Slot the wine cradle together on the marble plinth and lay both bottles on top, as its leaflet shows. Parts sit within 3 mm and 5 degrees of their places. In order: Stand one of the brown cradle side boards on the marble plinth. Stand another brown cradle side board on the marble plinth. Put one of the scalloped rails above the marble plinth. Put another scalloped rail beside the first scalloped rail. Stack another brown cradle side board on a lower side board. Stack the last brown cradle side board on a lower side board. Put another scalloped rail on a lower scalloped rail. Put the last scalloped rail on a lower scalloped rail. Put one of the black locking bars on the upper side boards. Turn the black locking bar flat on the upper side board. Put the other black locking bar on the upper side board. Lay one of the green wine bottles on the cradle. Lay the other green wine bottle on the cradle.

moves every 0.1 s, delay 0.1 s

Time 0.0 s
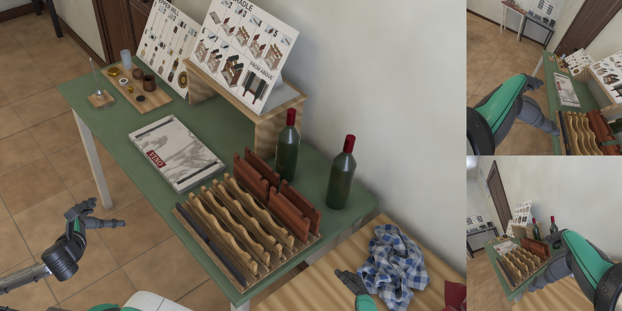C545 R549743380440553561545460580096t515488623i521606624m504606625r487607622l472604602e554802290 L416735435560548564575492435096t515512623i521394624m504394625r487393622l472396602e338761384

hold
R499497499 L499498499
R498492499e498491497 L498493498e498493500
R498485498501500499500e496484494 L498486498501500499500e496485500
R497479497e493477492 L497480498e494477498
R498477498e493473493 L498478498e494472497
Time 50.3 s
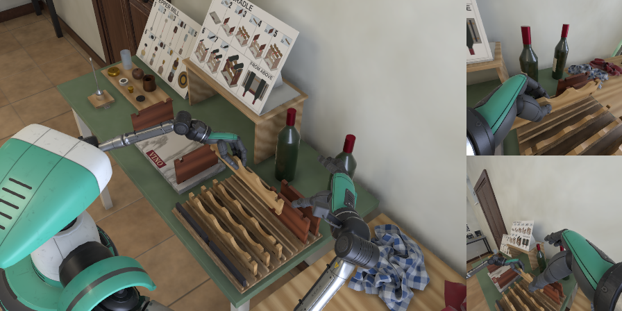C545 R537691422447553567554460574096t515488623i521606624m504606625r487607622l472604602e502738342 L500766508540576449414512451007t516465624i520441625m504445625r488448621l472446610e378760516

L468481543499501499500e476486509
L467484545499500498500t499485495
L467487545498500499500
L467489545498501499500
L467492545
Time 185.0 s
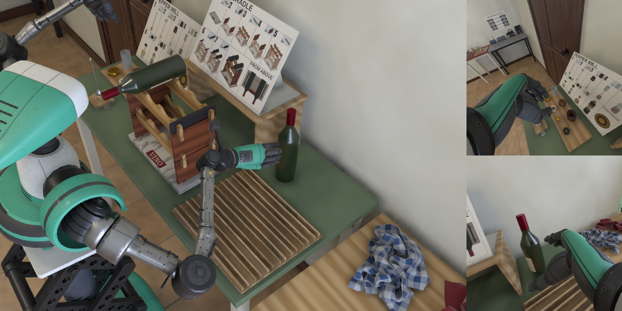C545 R518756514528559576596480480096t515488623i521604625m504606625r487606622l472604602e471755400 L391711637530592526547509412020t515471624i521435626m504436625r487435622l473433610e315707577

R529531494506512511500
R526529500505510510500
R521525505504508507500
R513517507502505504500
R506509507
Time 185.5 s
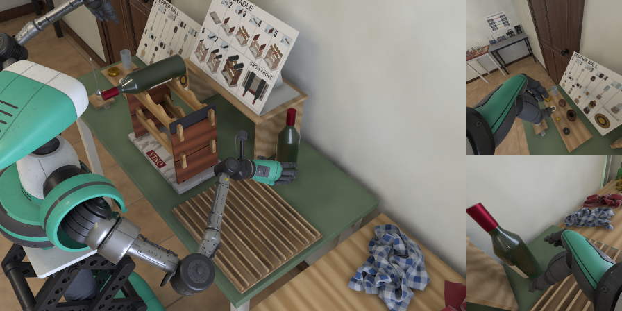C545 R532771514531557576593499463096t515488623i521604625m504606625r487606622l472604602e470761405 L391711637530592526547509412020t515471624i521435626m504436625r487435622l473433610e315707577

R502503505
R500500502
hold
hold
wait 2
R500500500e502497499
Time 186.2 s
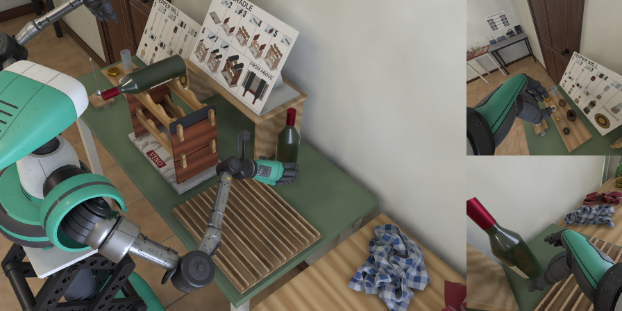C545 R533772516531557576592500462096t515488623i521604625m504606625r487606622l472604602e470762408 L391711637530592526547509412020t515471624i521435626m504436625r487435622l473433610e315707577

hold
R501500500
hold
R500500500
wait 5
R503499506
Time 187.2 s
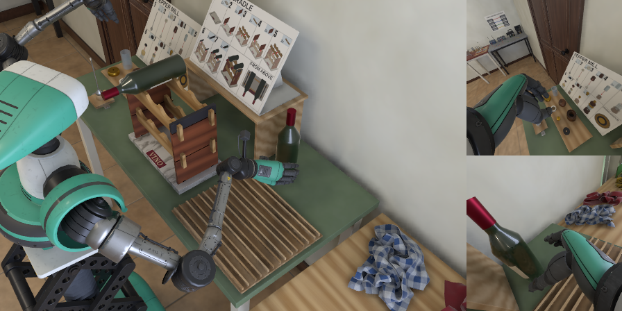C545 R533773516531557576592500462096t515488623i521604625m504606625r487606622l472604602e470761408 L391711637530592526547509412020t515471624i521435626m504436625r487435622l473433610e315707577

R506499513t500501501i500501500m500499500r500499500l500499500
R511502524501500499500
R514506533t500503501i500499500m500497500r500497500l500499501
R514510535l501497502
R513511532t500503501i500496501l500499501
